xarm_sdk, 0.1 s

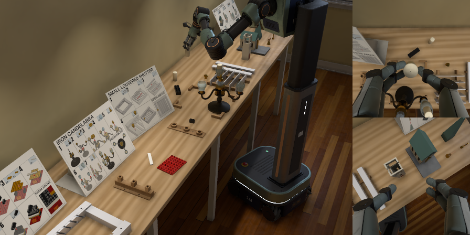R 508 -347 277, 36 -9 -93, -11 -99 6, 62, tips 0 -40 146, 12 39 147, -12 39 147. L 445 402 339, 32 14 -94, 34 -94 -2, 22, tips 0 20 146, 12 -19 146, -12 -19 147. Base. Camera -1411 2064 1424, 64 -54 -54, -64 -77 0
right.set_servo_cartesian([508.4, -346.7, 277.2, 176.5, -21.6, -5.1])
right.set_gripper_position(418)
right.move_thumb(0.0, -40.1, 145.6)
right.move_index(11.5, 38.9, 147.0)
right.move_middle(-11.5, 39.1, 146.7)
left.set_servo_cartesian([445.5, 401.9, 338.6, -178.6, -20.3, 19.3])
left.set_gripper_position(149)
left.move_thumb(0.0, 20.3, 145.6)
left.move_index(11.5, -18.8, 146.0)
left.move_middle(-11.5, -19.1, 146.6)
base.move(0.0, 0.0, 0.0)

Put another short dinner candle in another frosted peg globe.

right.set_servo_cartesian([507.3, -347.2, 277.3, 176.5, -21.6, -5.1])
right.set_gripper_position(425)
right.move_thumb(0.0, -40.4, 145.6)
right.move_index(11.5, 39.2, 147.0)
left.set_servo_cartesian([444.0, 401.4, 339.5, -178.5, -20.4, 19.3])
left.set_gripper_position(49)
left.move_thumb(0.0, 11.9, 142.6)
left.move_index(11.5, -13.5, 144.3)
left.move_middle(-11.5, -12.1, 144.5)
base.move(-27.5, -28.6, 6.1)
